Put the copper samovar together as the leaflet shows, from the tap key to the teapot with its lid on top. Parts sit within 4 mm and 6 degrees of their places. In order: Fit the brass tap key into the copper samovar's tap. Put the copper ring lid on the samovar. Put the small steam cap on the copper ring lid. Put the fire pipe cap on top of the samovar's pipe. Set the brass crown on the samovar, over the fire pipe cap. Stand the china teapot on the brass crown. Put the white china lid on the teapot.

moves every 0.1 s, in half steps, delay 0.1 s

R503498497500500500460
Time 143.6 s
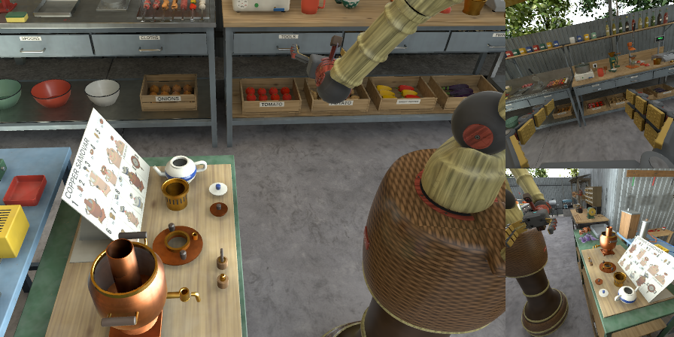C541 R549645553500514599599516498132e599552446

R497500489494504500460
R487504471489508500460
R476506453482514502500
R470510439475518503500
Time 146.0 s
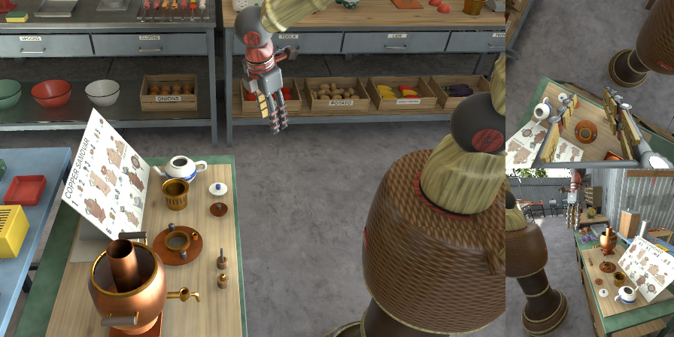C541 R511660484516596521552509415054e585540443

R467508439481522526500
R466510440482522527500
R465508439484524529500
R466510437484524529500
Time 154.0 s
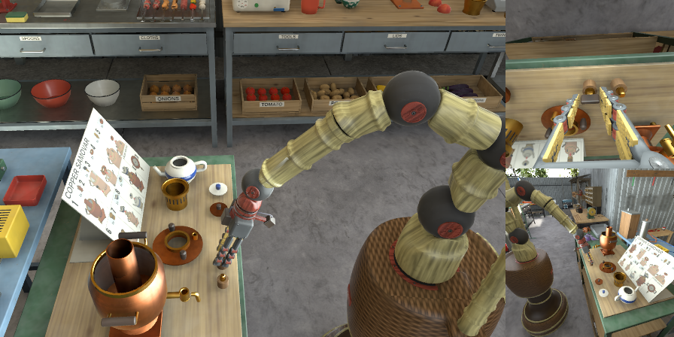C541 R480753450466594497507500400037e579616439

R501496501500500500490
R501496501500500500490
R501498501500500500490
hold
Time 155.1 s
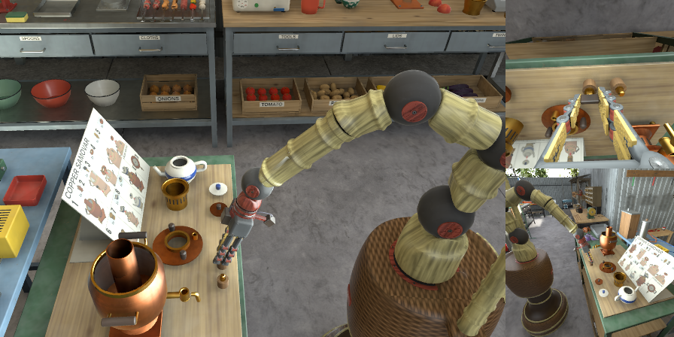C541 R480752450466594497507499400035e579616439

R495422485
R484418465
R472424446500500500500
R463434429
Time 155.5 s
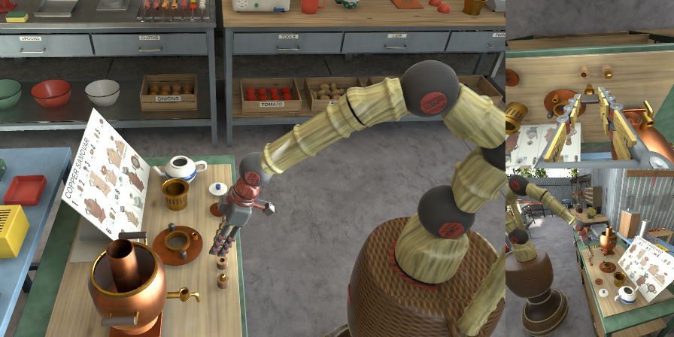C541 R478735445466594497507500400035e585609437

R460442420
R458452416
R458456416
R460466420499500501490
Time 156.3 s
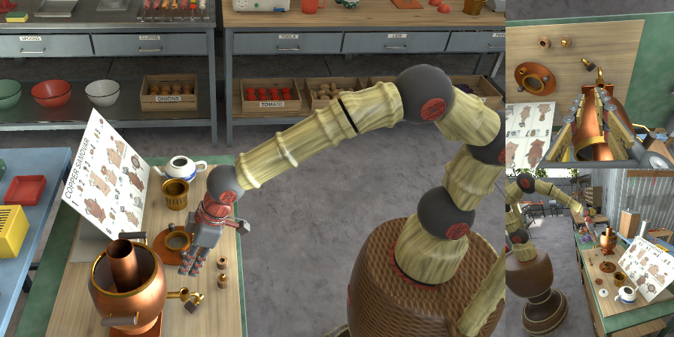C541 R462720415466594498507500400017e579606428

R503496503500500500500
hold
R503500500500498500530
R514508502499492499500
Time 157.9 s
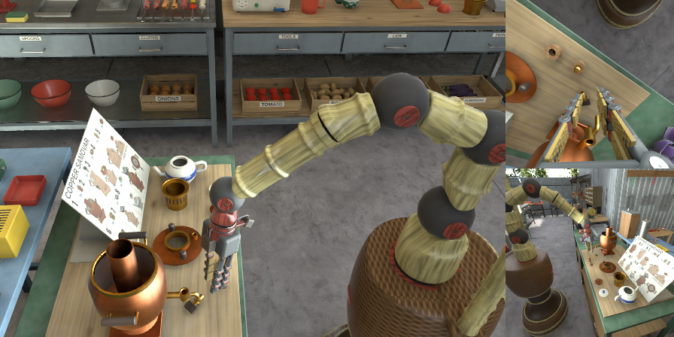C541 R475744422487598488566500425030e571613431

R468528502504474498500
R475522501504480498500
R486520500503486500500
R493510499
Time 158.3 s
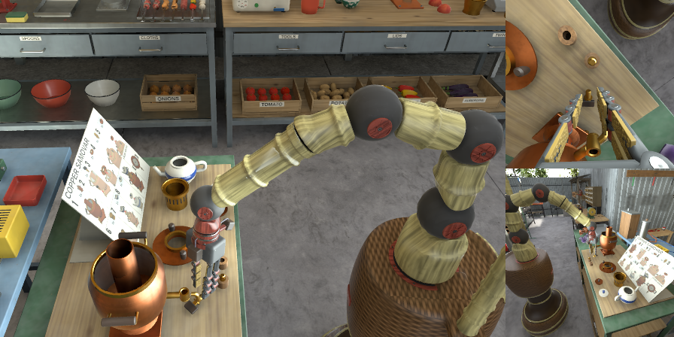C541 R468751421492599489578500438030e560620431

R500502500500498500500
R501496501
hold
hold
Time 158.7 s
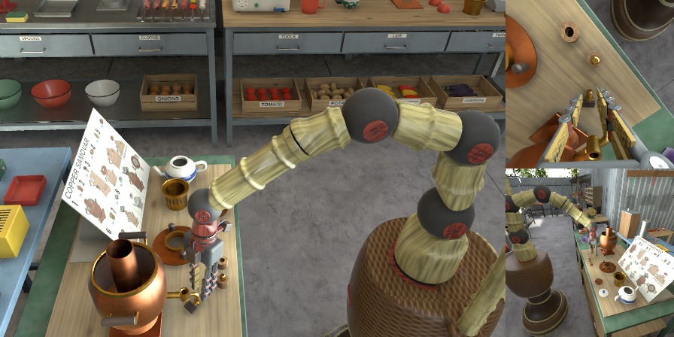C541 R467752421492599489579500439030e558621430

hold
R500516500
R499536499499500501500
R499542499
R499530499500502503500
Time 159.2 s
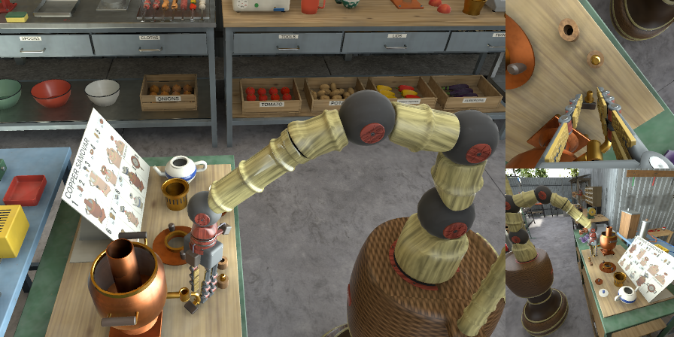C541 R467756421492599489579500439030e556623430

R501514499
hold
hold
hold
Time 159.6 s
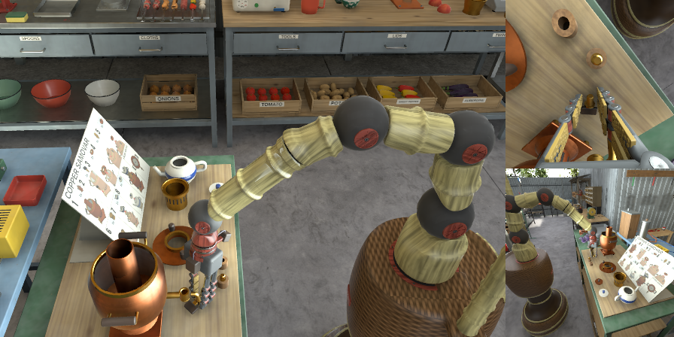C541 R467760420491599489579501439030e554625430

R500496503500500500470
hold
hold
R504498501
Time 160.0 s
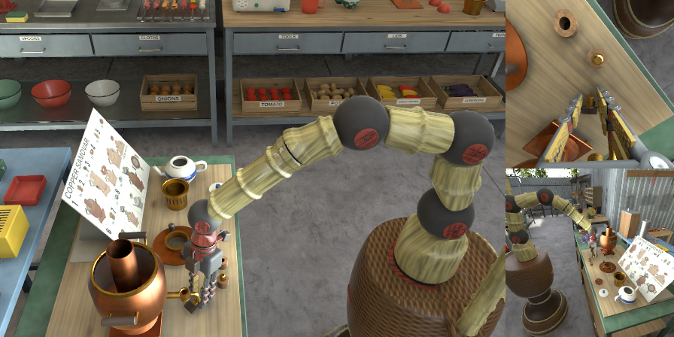C541 R466760421491599489579501439030e554625430

hold
hold
hold
hold
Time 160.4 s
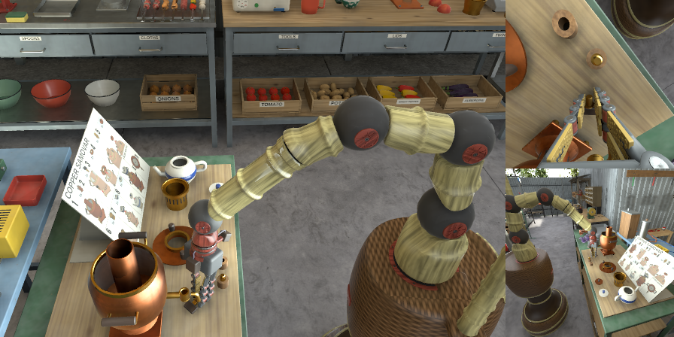C541 R467760421491599489579501439017e554625430

hold
hold
hold
hold
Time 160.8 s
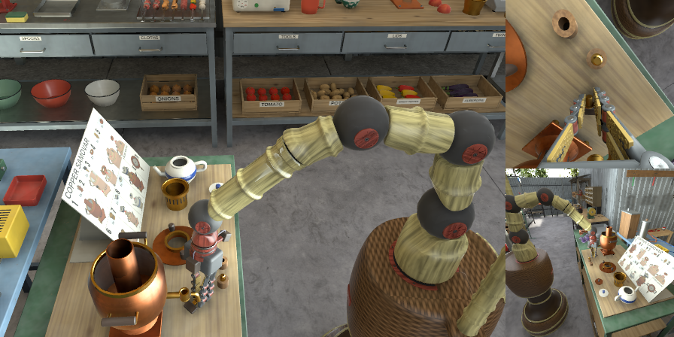C541 R467760421491599489579501439016e554625430

R502490504500506500500
R503486506500512500500
R504484510500520500500
R506488514500528500500
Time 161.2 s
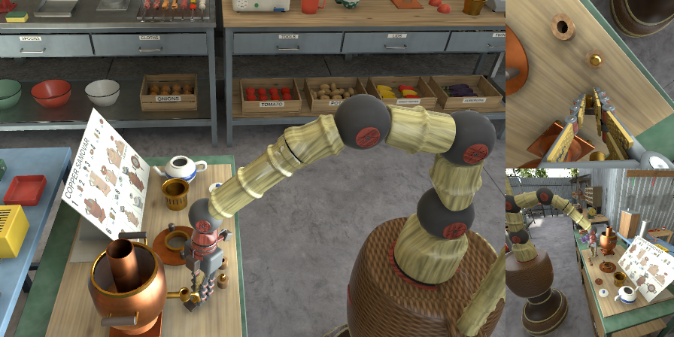C541 R467759421490599490575501434016e555624430

R506490520500532500500
R508494521500534500500
R508496521500536500500
R506496520500536500500
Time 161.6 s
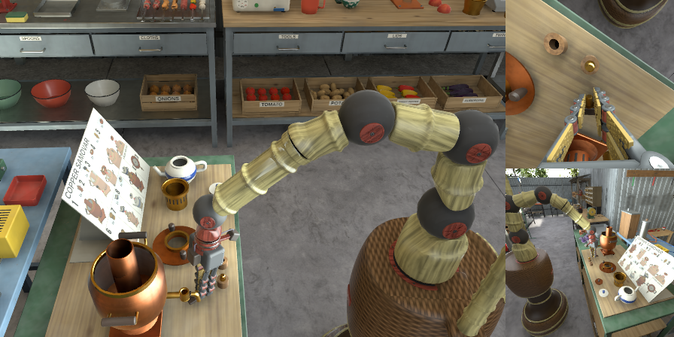C541 R468758425488599492558500418016e557623431

R506496520500536500500
R506498520500536500500
R508498518500532500500
R506500517500530500500
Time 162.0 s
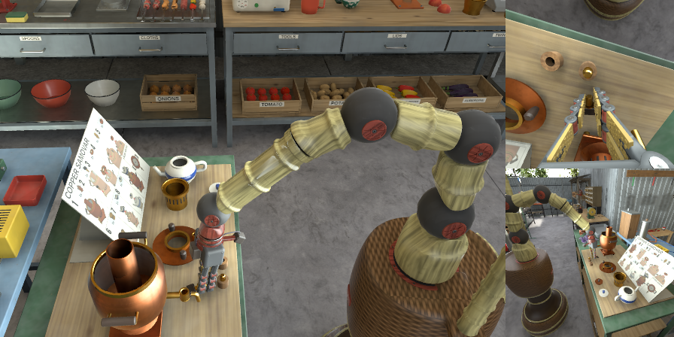C541 R469758429487599495535500406016e558622432

R506502514500526500500
R507504513501520499500
R506504508500514500500
R503504506500510500500
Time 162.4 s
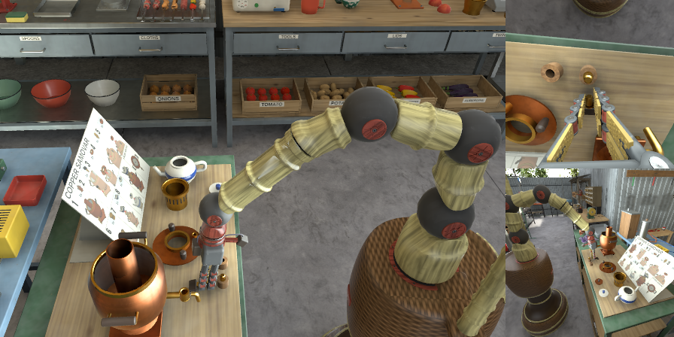C541 R470759431486599498518500402016e558621432

R503502503500506500500
hold
hold
R501496501500500500518
hold
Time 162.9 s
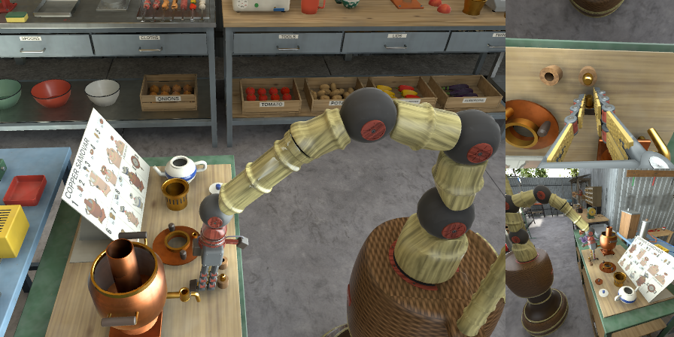C541 R470760432486599498514500401016e558622432

hold
hold
hold
Re503510500
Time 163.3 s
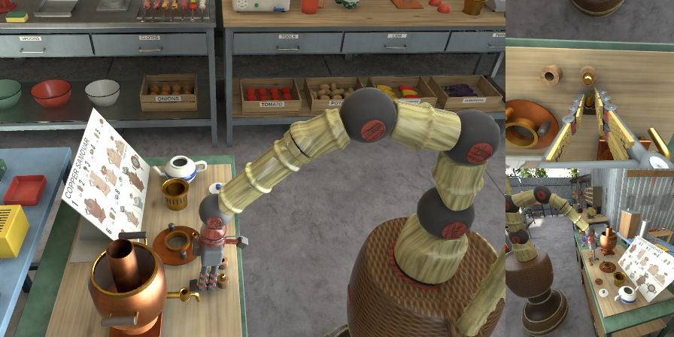C541 R470760432487599498514500401025e558622432

hold
hold
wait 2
R499484501501502499516
R493470502500504494500
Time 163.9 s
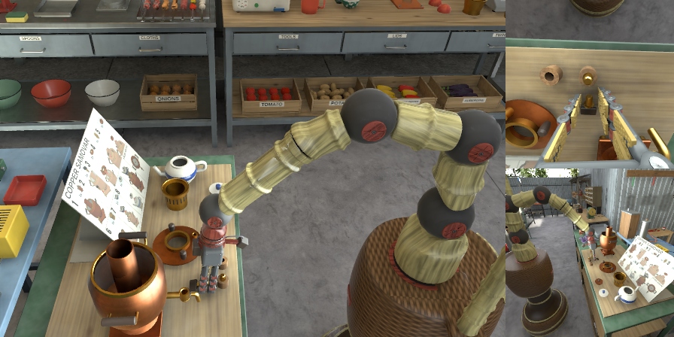C541 R470760432487599498514500401034e558622432

R483470500500506489500
R475482501502510483500
R470494499501510482500
R472496501501510484500
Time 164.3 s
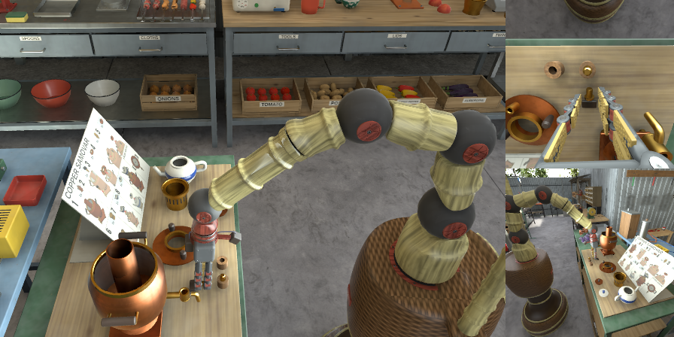C541 R466756432494600499510500400036e554623432

R479496502501508487500
R484494502501506490500
R492496500
R499498501
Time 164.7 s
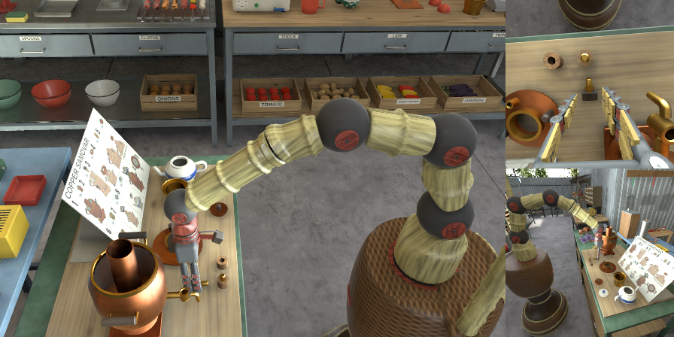C541 R461756431504600500504500400050e545628431

hold
hold
R501510501
R501522501500498500500
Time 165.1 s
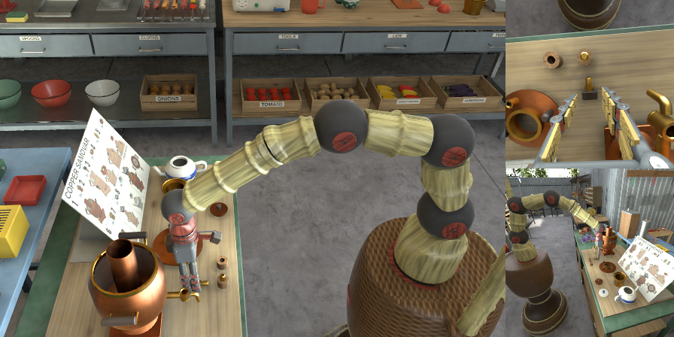C541 R461756431505600500504500400050e545628431

R503526503
R500518503499498501500
hold
hold
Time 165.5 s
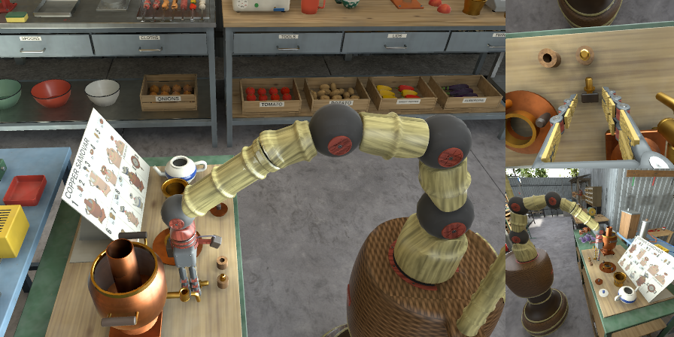C541 R460761432505600500505500400050e543631431

R503496500500500500500
hold
R501498501500500500460
R501496501500500500460
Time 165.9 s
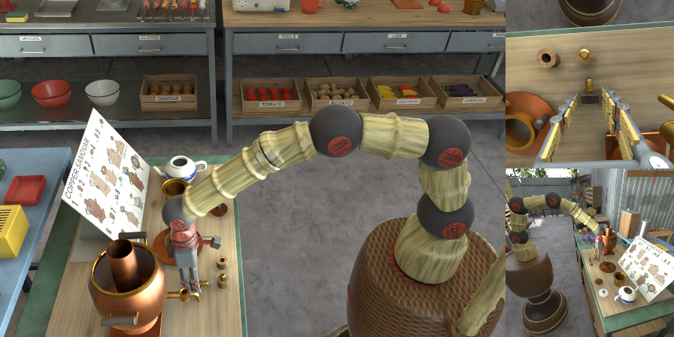C541 R460761431505600500505500400050e543631431

R503496503500500500460
hold
hold
R501496501
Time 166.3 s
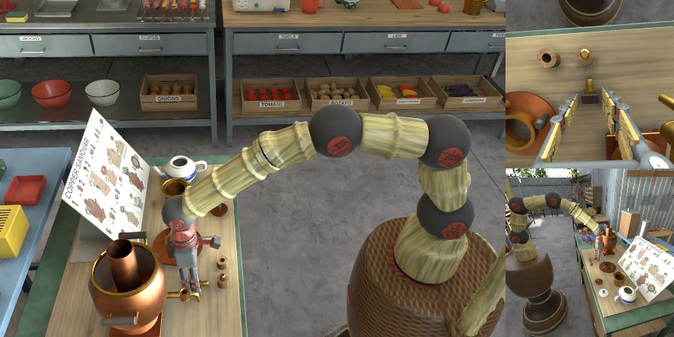C541 R460761432505600500505500400047e543631431

R501496501500500500460
R501496501500500500464
hold
hold
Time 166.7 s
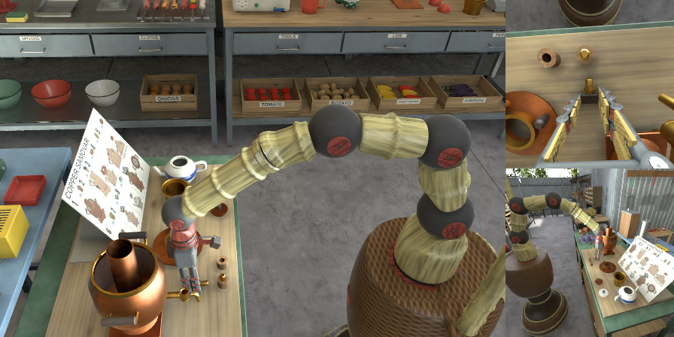C541 R460761432505600500505500400035e543631431

hold
hold
R501480501500500503500
R501462501500500506500
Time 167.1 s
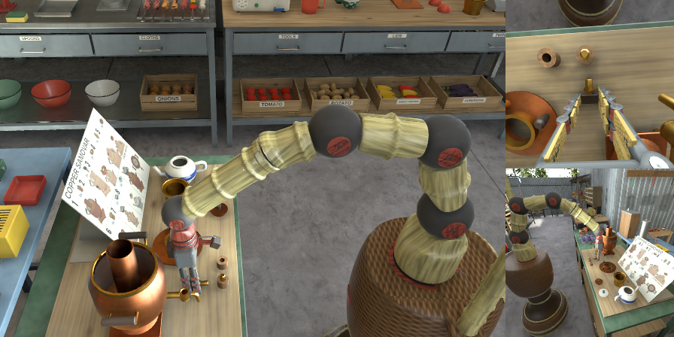C541 R460761432505600500505500400035e543631431

R501454501499500516500
R503456500498502526500
R501458499498504534500
R500456497498504537500
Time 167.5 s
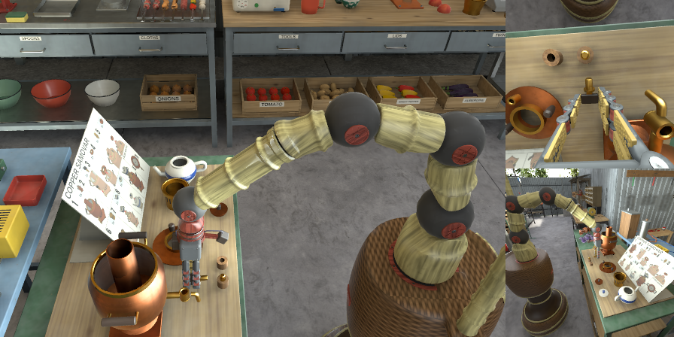C541 R460753431491600500504500400035e550624432

R501458496500504538500
R500458494500504538500
R500460494500502538500
R500460494498498537500
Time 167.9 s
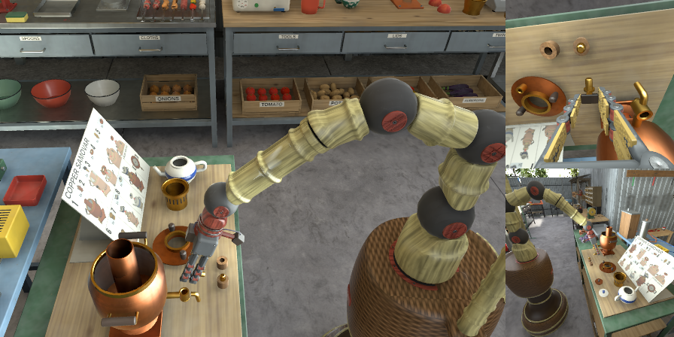C541 R460744430464593500501500400035e566616431

R501462493497498538500
R501462493498498540500
R503462491500498538500
R501462490500498538500e537498499
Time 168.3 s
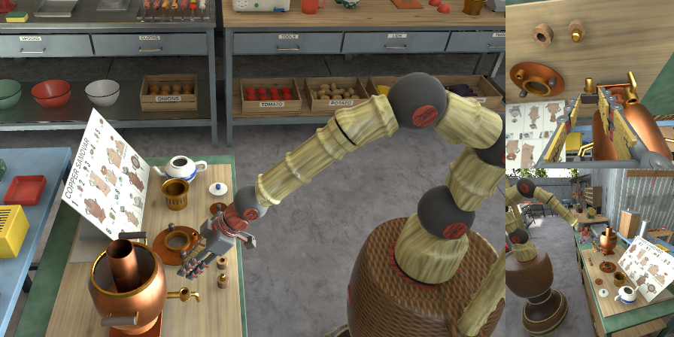C541 R460737428440580498502500400035e579613431

R501462487500498538500
R501464484498496540500
R504466484497498538500
R504466484497498538500
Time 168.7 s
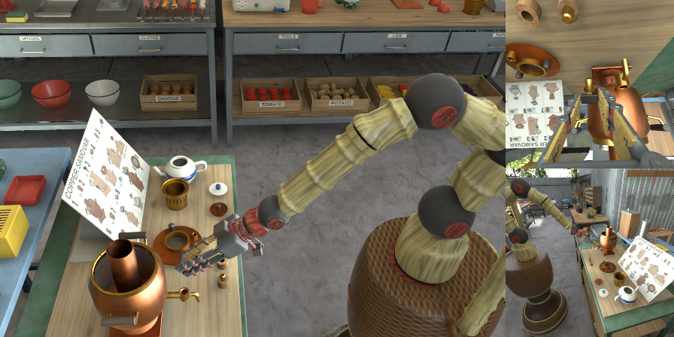C541 R460730425420560497504500400035e587613431

R505466483500500538500
R504466479498500540500
R505468477498500540500
R505472474498500540500
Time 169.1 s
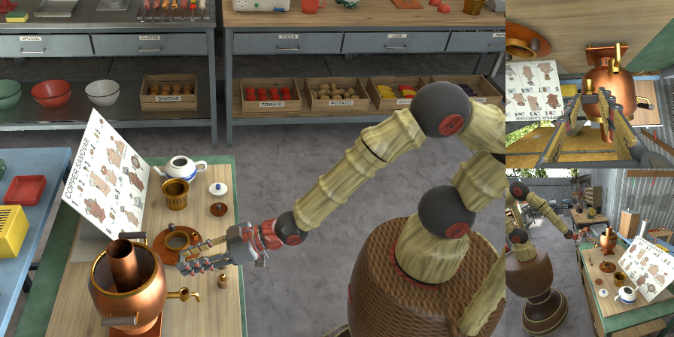C541 R460723421407536496504500400035e591617430

R506476470498500540500
R506484467498498540500
R506492467498498537500
R506502467498496534500
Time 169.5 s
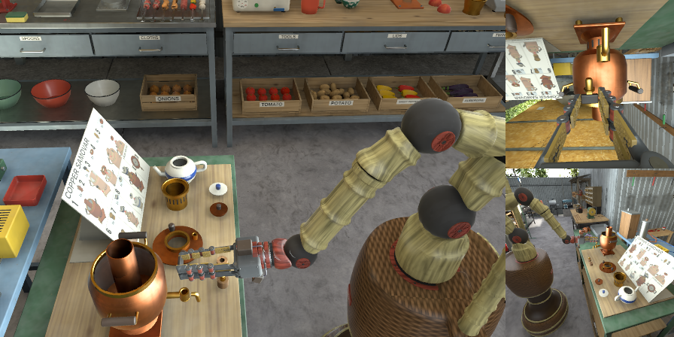C541 R462719414401509495505500400035e588624427

R506508473499496530500
R507512479498496526500
R505514489499498518500
R504514496500500511500
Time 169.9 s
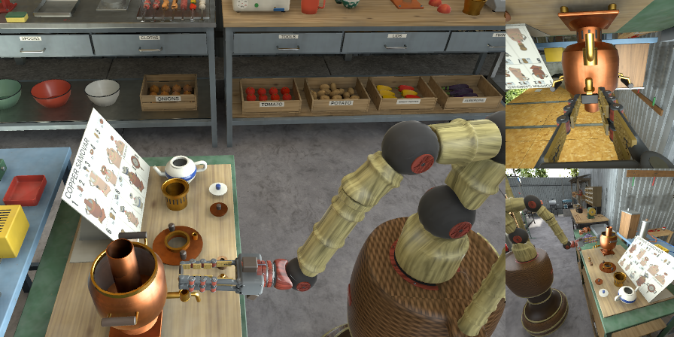C541 R462721409401489493507500400035e579635424

R503508500500500506500
hold
hold
hold
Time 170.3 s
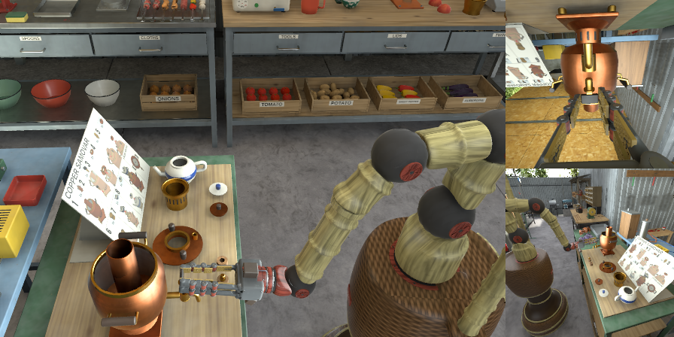C541 R463724408401485493507500400035e575639422

R501498501
R501504499
R501508499
R501508499
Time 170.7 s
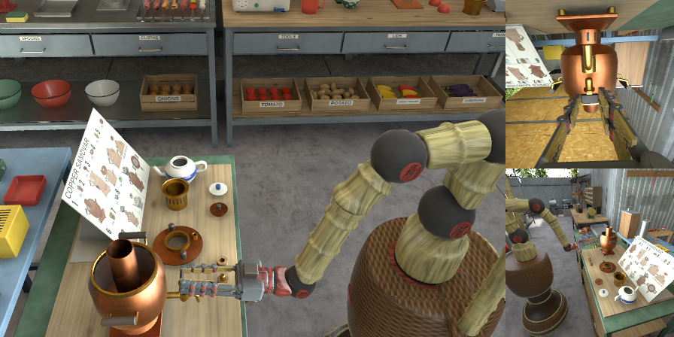C541 R463724408401485493507500400035e574640422

R501508501499502499500
R503508503
R503508503
R501508501
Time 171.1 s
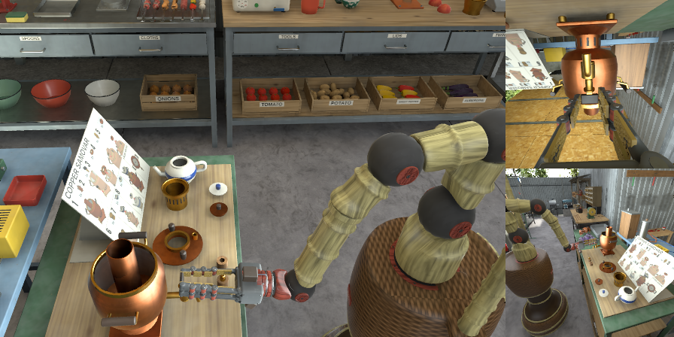C541 R463727408401486494506500400035e573641421

R501508501
R501508501
R501496501
R501488501
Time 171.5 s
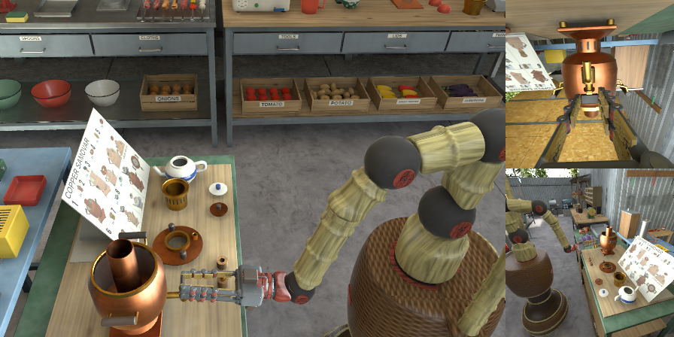C541 R463729408401486494506500400035e571643421

hold
hold
hold
hold
R503494503
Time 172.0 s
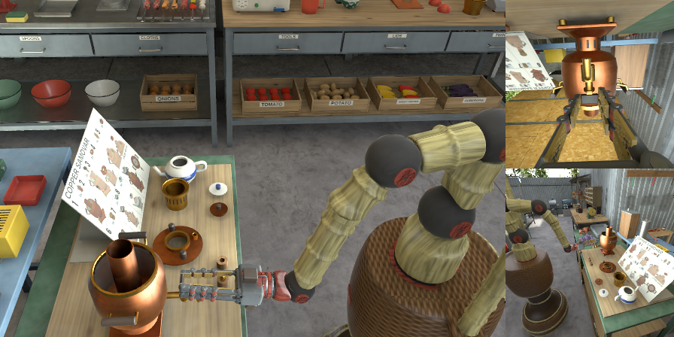C541 R463728408401486494506500400035e572642421

R503490503500498503500
R503490503502498504500
R503498503502498504500
R504506501
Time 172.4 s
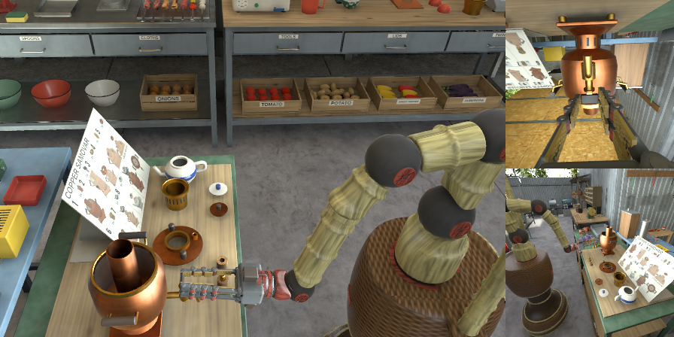C541 R463727408401484493507501400035e572642422

R503508500
R501508501
R501508501
R503508503
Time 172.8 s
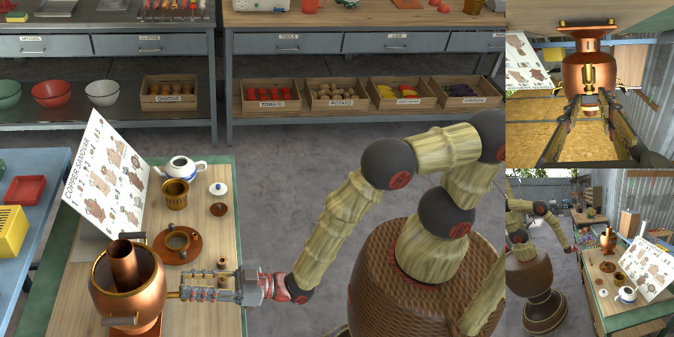C541 R463730408402484493507501400035e570644421

R503508503
R501508501
R501506501
R501506501
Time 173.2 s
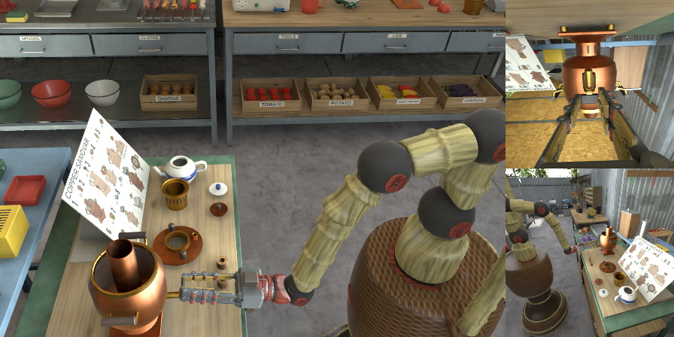C541 R463732408402484493507501400035e568646421

R501506501
R501496501
hold
hold
